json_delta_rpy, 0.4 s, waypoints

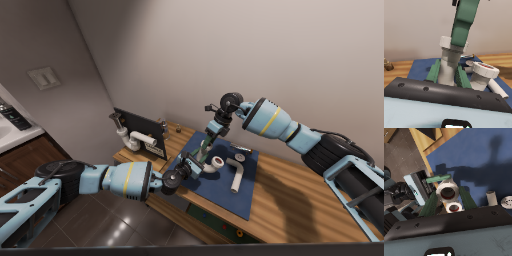R 500 -78 1029, -11 36 -93, 74 -59 -32, 52. L 497 -57 972, 77 -63 -14, -64 -74 -20, 35. Base. Camera 106 -1 1447, 77 -1 -64, -1 -100 0

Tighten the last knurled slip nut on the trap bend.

{"right": {"position": {"x": 0.6, "y": 0.2, "z": 0.5}, "rotation": {"roll": -12.1, "pitch": 13.9, "yaw": -49.3}, "grip": 0.39}, "left": {"position": {"x": -1.5, "y": -1.2, "z": -0.3}, "rotation": {"roll": 0.0, "pitch": 0.6, "yaw": -1.0}, "grip": 0.22}, "base": {"forward": 0.0, "left": -0.1, "turn_left": 0.0}}
